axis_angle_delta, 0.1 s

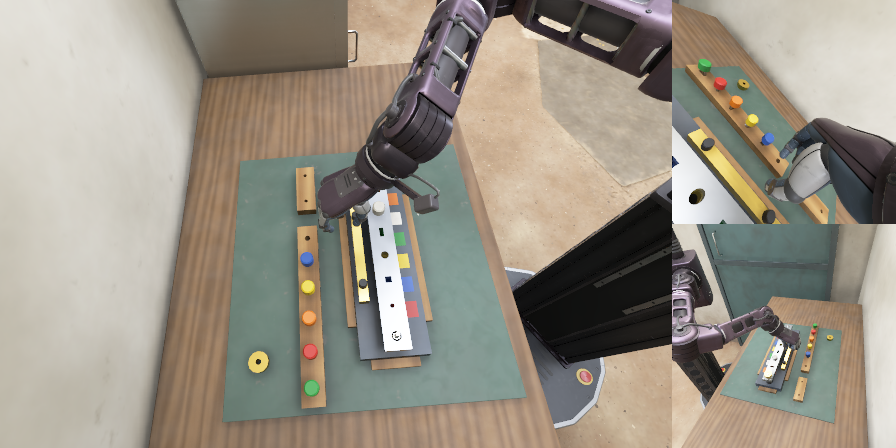R 435 -380 106, 0 -1 -100, 94 -35 0, 19, tips 13 17 104, 13 60 105, 5 36 62, -9 34 55, -18 33 50. Base. Camera 574 -166 599, -24 -40 -89, -82 56 -3

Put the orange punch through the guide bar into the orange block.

position: 4.4 2.8 -0.4; rotation: 0.03 0.01 1.00 4.6; gripper: 0.1; thumb: 0.1 0.9 -0.2; index: 0.1 -0.9 -0.2; middle: 0.0 0.0 -0.1; ring: 0.0 0.0 0.0; little: 0.0 0.0 0.0
base: 0.0 0.0 0.0
